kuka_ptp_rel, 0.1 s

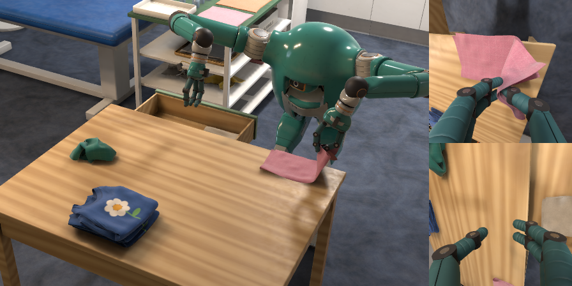R joints 122 97 -67 117 -89 83 52, 549 -301 901, 42 1 -91, -91 1 -42, 40, tips 0 -29 145, 12 28 147, -12 28 147. L joints 131 83 -80 98 -70 75 137, 585 208 889, 20 -30 -93, 1 95 -31, 0, tips 0 8 146, 12 -4 148, -12 -5 147. Torso joints 272. Base. Camera 2227 611 1978, -75 -36 -55, -45 89 2

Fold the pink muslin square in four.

R: GRIP(40.3)
L: PTP_REL {A1 1.74, A2 -2.64, A3 -0.61, A4 -0.70, A5 -1.96, A6 2.90, A7 1.90}
